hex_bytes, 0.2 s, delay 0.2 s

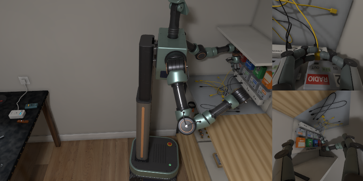R 627 811 1020, 38 58 72, -89 0 46, 126, tips 0 -75 146, 12 74 147, -12 74 147. L 872 982 1606, 17 99 1, -7 0 100, 7, tips 0 14 129, 12 -8 130, -12 -13 130. Base. Camera 1096, 0 60 80, 100 0 0

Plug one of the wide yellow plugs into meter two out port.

7FE805800800800800000800800800800800800800800800800800800800800800FFF800800800800800800800800800800800800
